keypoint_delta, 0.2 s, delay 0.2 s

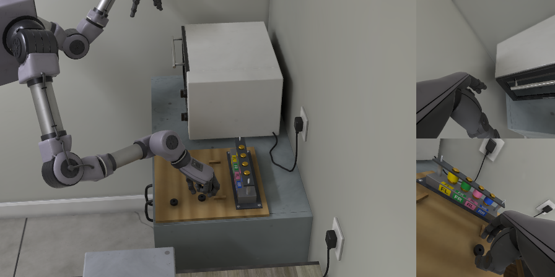R -26 1317 1503, 0 100 0, 100 0 -9, 35, tips 15 22 124, 23 72 125, 5 72 125, -11 40 66, -27 38 60. L -240 1026 2212, 0 100 0, -82 0 -57, 96, tips 15 12 123, 26 -105 124, 5 -106 125, -16 -106 122, -40 -102 103. Base. Camera 1354, 0 59 80, 100 0 0

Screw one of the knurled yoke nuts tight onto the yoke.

R500519500510499499489500501t500507500i499493500m500493500r500500500l500500500 L500500500 B500500500
